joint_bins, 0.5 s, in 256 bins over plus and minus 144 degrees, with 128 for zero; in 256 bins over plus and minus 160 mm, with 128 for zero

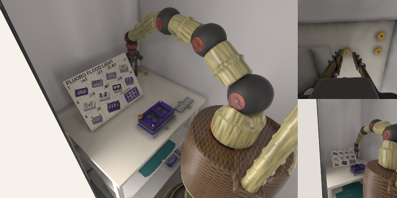R joints 35 62 16 45 0 57 -16, 684 -458 55, -1 1 -100, -32 -95 -1, 36. Torso joints 348. Base. Camera 166 514 775, 29 -70 -66, -93 -38 0

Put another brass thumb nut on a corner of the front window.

128 129 128 127 128 128 128 70 128 128 128 128
